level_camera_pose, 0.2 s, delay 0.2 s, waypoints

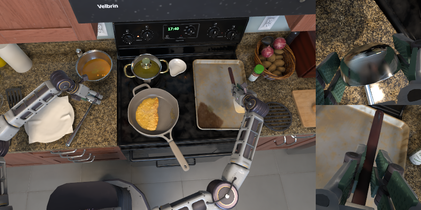R 440 1047 532, -7 66 74, 99 -1 10, 18. L -331 1079 488, 36 93 6, 89 -32 -33, 82. Camera 1179, 2 92 38, 100 -2 0
R610762383493566574599499510018 L417770372536593506589468467082

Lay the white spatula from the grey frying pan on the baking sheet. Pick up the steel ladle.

R614779385495567574600498509000 L413773383544587521588454508073
